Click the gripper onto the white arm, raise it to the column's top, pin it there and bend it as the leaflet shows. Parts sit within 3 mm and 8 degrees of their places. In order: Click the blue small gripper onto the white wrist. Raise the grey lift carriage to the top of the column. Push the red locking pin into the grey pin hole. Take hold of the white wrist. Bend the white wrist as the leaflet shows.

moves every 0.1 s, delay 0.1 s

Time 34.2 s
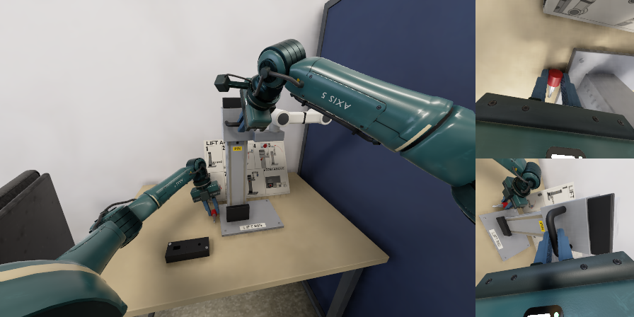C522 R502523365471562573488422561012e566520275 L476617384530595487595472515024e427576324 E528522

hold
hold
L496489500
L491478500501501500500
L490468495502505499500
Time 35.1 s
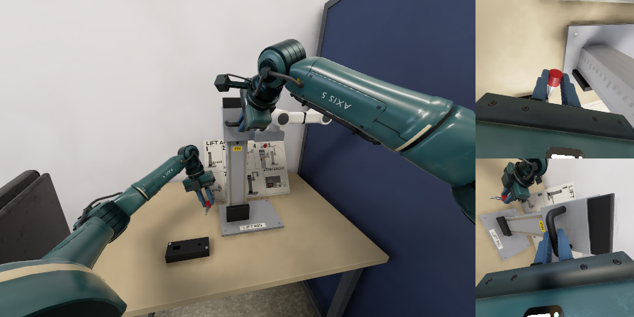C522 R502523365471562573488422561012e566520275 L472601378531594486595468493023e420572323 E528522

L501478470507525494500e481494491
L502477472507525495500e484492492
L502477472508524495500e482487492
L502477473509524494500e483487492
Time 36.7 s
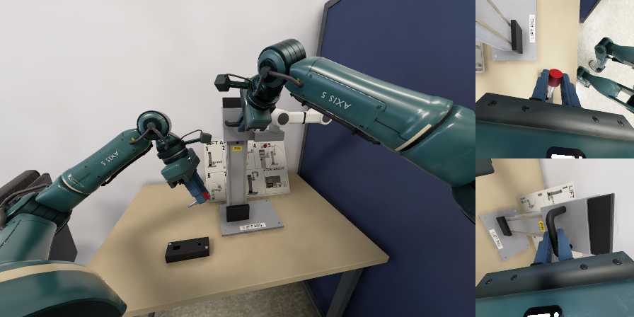C522 R502523365471562573488422561012e566520275 L479564339544590503495505400023e399558312 E528522

L511479493518517493500
L512479496519516493500
L513479498520515493500
L514480500520513492500
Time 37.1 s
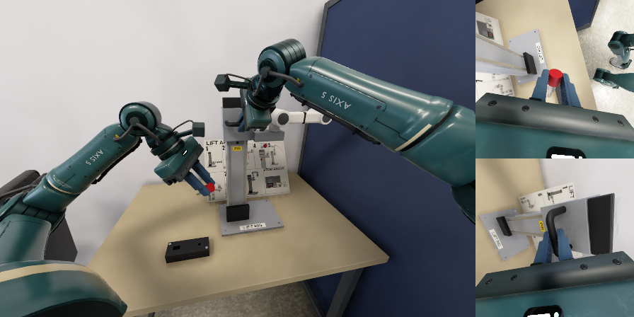C522 R502523365471562573488422561012e566520275 L484554337556581517471539413023e397557311 E528522

L514481503521513491500
L515481507521512491500
L516482509521511490500
L517483512522510489500
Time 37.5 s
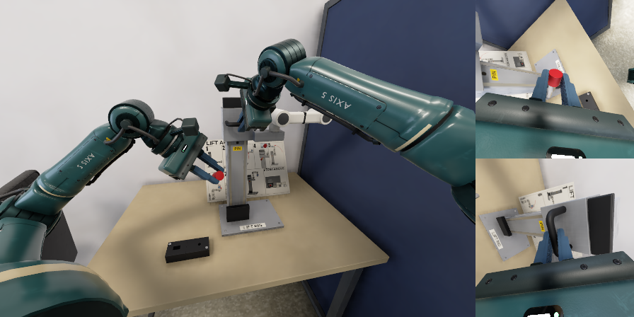C522 R502523365471562573488422561012e566520275 L490547340569567527464564433023e396557310 E528522

L516483514522509489500
L517484516522509489500
L518485519522509488500
L518487521522508488500
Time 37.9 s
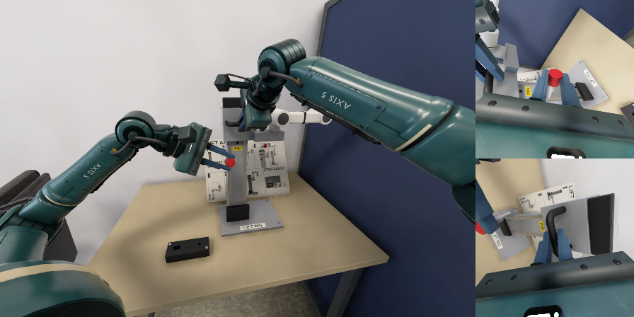C522 R502523365471562573488422561012e566520275 L499540348585540535470590468023e397565309 E528522

L517488522521507489500
L514490518517506491500
L510493512513504493500
L505496505507502496500
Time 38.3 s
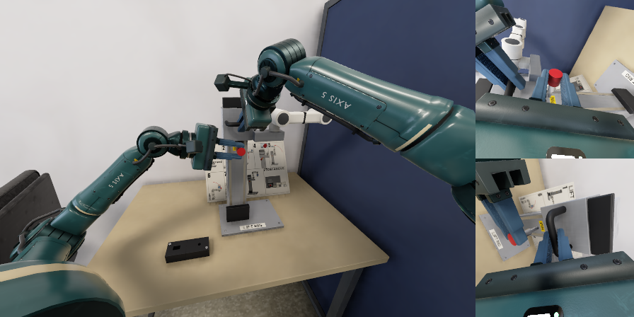C522 R502523365471562573488422561012e566520275 L504536356592521535481598493023e403573311 E528522

hold
hold
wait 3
L501498497
hold
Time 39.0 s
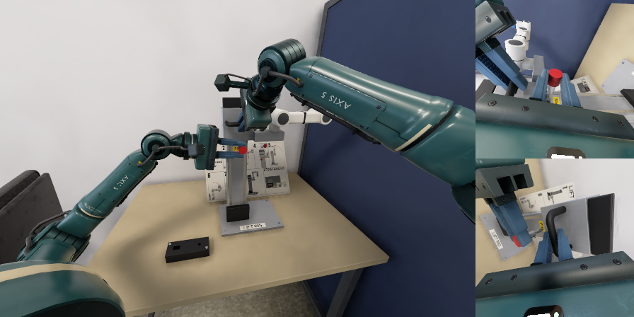C522 R502523365471562573488422561012e566520275 L505536357592517534483598497023e404576311 E528522

hold
hold
L497500504501500500500
L495501510
L497501510
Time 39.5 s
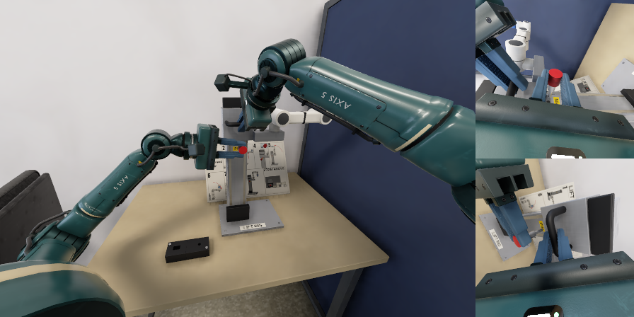C522 R502523365471562573488422561012e566520275 L505536358592517534483598497023e404576311 E528522

L500500508
L500499507
L499499506
L499500504
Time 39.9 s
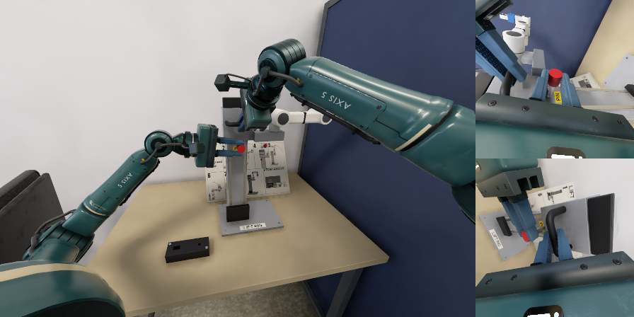C522 R502523365471562573488422561012e566520275 L504536362592517534483598497023e406576312 E528522

hold
hold
hold
L499499505
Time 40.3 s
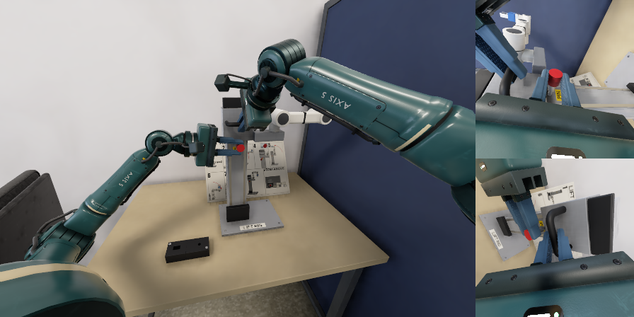C522 R502523365471562573488422561012e566520275 L504537364592517534483599498023e406576312 E528522

L498499511
L497499515
L497499514
L498500513
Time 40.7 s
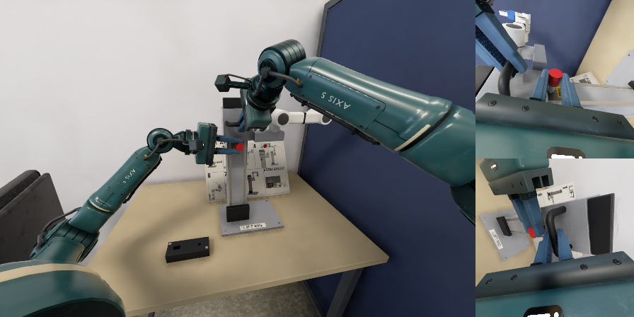C522 R502523365471562573488422561012e566520276 L503536367593517533483598497023e407576314 E528522

L499499507
hold
hold
L499499503
R500498498501500501520 L499499499501498500514
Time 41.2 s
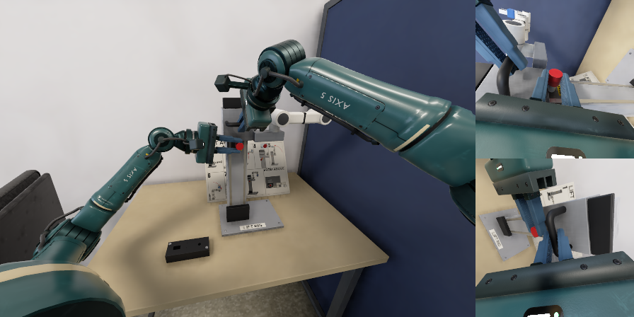C522 R502523365471562573488422561012e566520275 L503536368593517533483598497023e408576314 E528522

hold
hold
L500499499
hold
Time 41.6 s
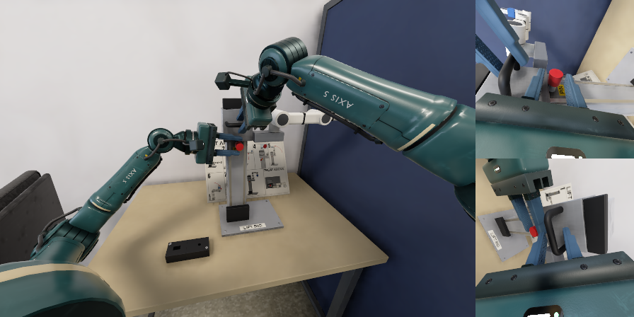C522 R502522365470561574488421560032e567520276 L503536368592517534483598498037e407576314 E528522

hold
R500501498 L499499499
R503495492 L493499496
R508488484 L487497492
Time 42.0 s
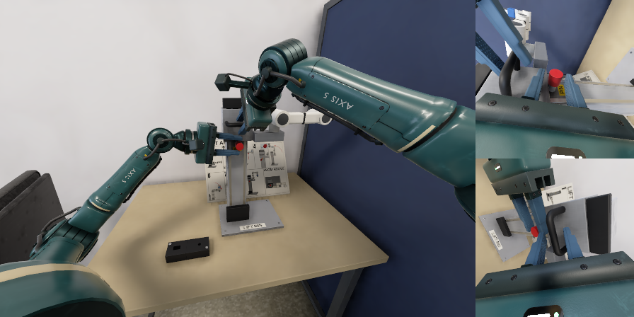C522 R502522364470561574488421561032e567520275 L502536367592517534483598498037e407576314 E528522

R517483476501502504500 L483496490
R526483474501504508500 L480496489
R533490479501505512500 L478496488
R536498486502506515500 L477496488
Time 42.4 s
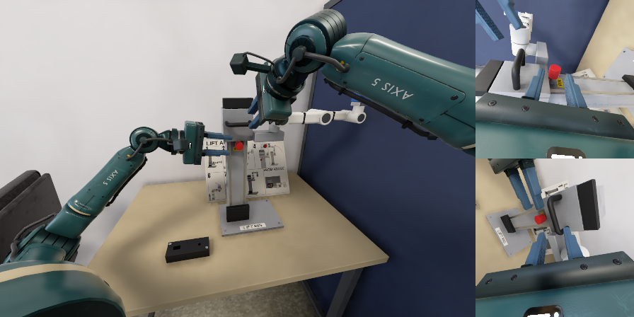C522 R513515353468556576500419559032e583519270 L493534362592517535483598498037e399575307 E528522

R538502491502507516500 L479496489
R538502494502507516526 L483497491
R536501496502507517500 L490498495
R536501497502507517500
